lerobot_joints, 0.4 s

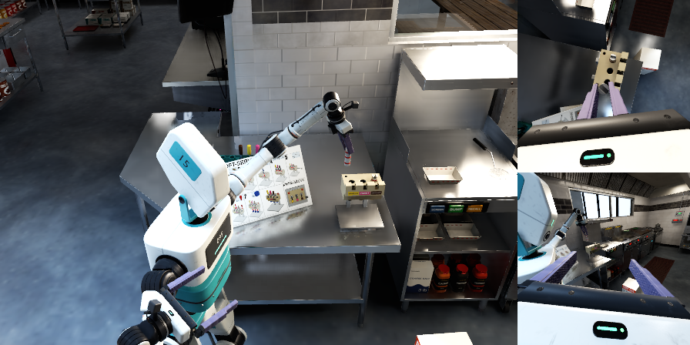R joints 20 53 58 122 -45 92 7, 274 -287 443, 43 90 -7, 87 -43 -23, 128. L joints 123 61 -77 53 64 -113 22, 472 633 382, 28 24 -93, 65 -76 0, 24. Torso joints 381. Base. Camera 699 -1032 1397, -30 77 -56, 94 34 -4
{"right_j1.pos": 20.0, "right_j2.pos": 52.5, "right_j3.pos": 57.5, "right_j4.pos": 122.2, "right_j5.pos": -44.9, "right_j6.pos": 91.5, "right_j7.pos": 6.5, "right_grip.pos": 100, "left_j1.pos": 123.0, "left_j2.pos": 61.2, "left_j3.pos": -76.5, "left_j4.pos": 52.8, "left_j5.pos": 63.7, "left_j6.pos": -113.3, "left_j7.pos": 22.2, "left_grip.pos": 19, "t1.pos": 381.2, "forward.pos": 0.0, "left.pos": 0.0, "turn_left.pos": 0.0}

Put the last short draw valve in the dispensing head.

{"right_j1.pos": 20.0, "right_j2.pos": 52.5, "right_j3.pos": 57.5, "right_j4.pos": 122.2, "right_j5.pos": -44.9, "right_j6.pos": 91.5, "right_j7.pos": 6.5, "right_grip.pos": 100, "left_j1.pos": 118.7, "left_j2.pos": 60.6, "left_j3.pos": -76.8, "left_j4.pos": 53.9, "left_j5.pos": 61.3, "left_j6.pos": -112.1, "left_j7.pos": 35.8, "left_grip.pos": 0, "t1.pos": 381.3, "forward.pos": 0.2, "left.pos": 0.0, "turn_left.pos": 0.0}
